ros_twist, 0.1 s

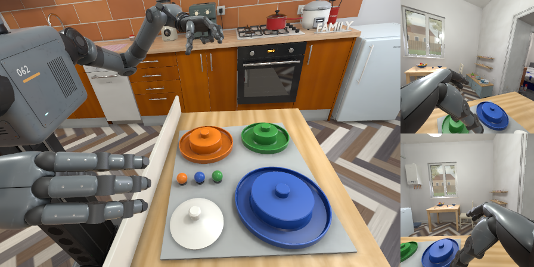R 427 -355 348, 54 54 -64, 84 -37 40, 96, tips 17 -13 122, 29 106 123, 6 107 125, -18 107 121. L 548 184 374, 12 -76 -64, -94 13 -32, 94, tips 17 9 123, 29 -101 125, 6 -102 125, -13 -40 67. Camera 565 -531 531, -7 81 -59, 99 1 -10

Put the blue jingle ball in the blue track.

right_twist: {linear: {x: 0.000, y: 0.000, z: 0.000}, angular: {x: 0.00, y: 0.00, z: 0.00}}
right_gripper: {position: 0.096}
right_thumb: {thumb_x: 0.000, thumb_y: 0.000, thumb_z: 0.000}
right_index: {index_x: 0.000, index_y: 0.000, index_z: 0.000}
right_middle: {middle_x: 0.000, middle_y: 0.000, middle_z: 0.000}
right_ring: {ring_x: 0.000, ring_y: 0.000, ring_z: 0.000}
left_twist: {linear: {x: -0.010, y: -0.118, z: -0.157}, angular: {x: 0.26, y: -0.09, z: -0.32}}
left_gripper: {position: 0.073}
left_thumb: {thumb_x: 0.000, thumb_y: -0.020, thumb_z: -0.004}
left_index: {index_x: -0.004, index_y: 0.051, index_z: -0.001}
left_middle: {middle_x: 0.000, middle_y: 0.041, middle_z: 0.000}
left_ring: {ring_x: 0.000, ring_y: 0.000, ring_z: 0.000}
